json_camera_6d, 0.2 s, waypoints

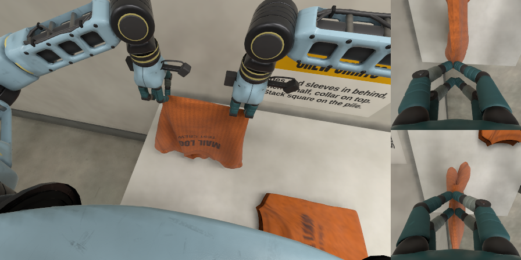R 116 -54 466, 2 42 91, -21 89 -41, 0, tips 19 -12 130, 19 1 130, -19 5 131, -19 -12 130. L -98 -94 488, 2 42 91, -21 89 -41, 0, tips 19 2 130, 19 -13 130, -19 -7 132, -19 4 132. Base. Head 12 60. Camera 1584, 0 -49 -87
{"right": {"position": [0.116, -0.054, 0.466], "rotation": [0.978, 0.180, -0.100, -0.206, 0.890, -0.408], "gripper": 0.000, "thumb": [0.019, -0.012, 0.130], "index": [0.019, 0.001, 0.130], "middle": [-0.019, 0.005, 0.131], "ring": [-0.019, -0.012, 0.130]}, "left": {"position": [-0.098, -0.094, 0.488], "rotation": [0.979, 0.179, -0.101, -0.205, 0.890, -0.407], "gripper": 0.000, "thumb": [0.019, 0.002, 0.130], "index": [0.019, -0.013, 0.130], "middle": [-0.019, -0.007, 0.132], "ring": [-0.019, 0.004, 0.132]}, "base": [0.000, 0.000, 0.000], "head": [0.202, 1.051]}

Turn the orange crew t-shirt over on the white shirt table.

{"right": {"position": [0.116, -0.055, 0.466], "rotation": [0.978, 0.181, -0.100, -0.206, 0.890, -0.408], "gripper": 0.000, "thumb": [0.019, -0.002, 0.126], "index": [0.019, -0.016, 0.120], "middle": [-0.019, -0.013, 0.120], "ring": [-0.019, 0.007, 0.122]}, "left": {"position": [-0.098, -0.094, 0.488], "rotation": [0.979, 0.179, -0.101, -0.205, 0.890, -0.407], "gripper": 0.000, "thumb": [0.019, -0.010, 0.124], "index": [0.019, 0.006, 0.122], "middle": [-0.019, 0.016, 0.119], "ring": [-0.019, -0.018, 0.119]}, "base": [-0.001, 0.000, 0.000], "head": [0.201, 1.051]}
